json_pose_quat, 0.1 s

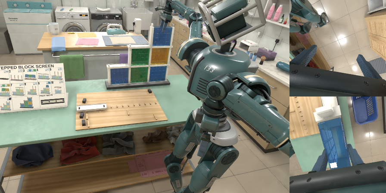R 50 -773 463, 21 0 -98, 3 -100 0, 50. L 238 301 373, 0 -1 -100, 57 82 0, 110. Base. Camera 588 738 855, -24 -81 -53, -97 24 7
{"right": {"position": [0.050, -0.773, 0.463], "rotation": [0.000, -0.994, -0.017, -0.105], "gripper": 0.050}, "left": {"position": [0.238, 0.301, 0.373], "rotation": [0.000, 0.297, 0.955, -0.003], "gripper": 0.110}, "base": [0.000, 0.000, 0.000]}

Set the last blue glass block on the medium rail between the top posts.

{"right": {"position": [0.050, -0.772, 0.464], "gripper": 0.072}, "left": {"position": [0.238, 0.302, 0.373]}}
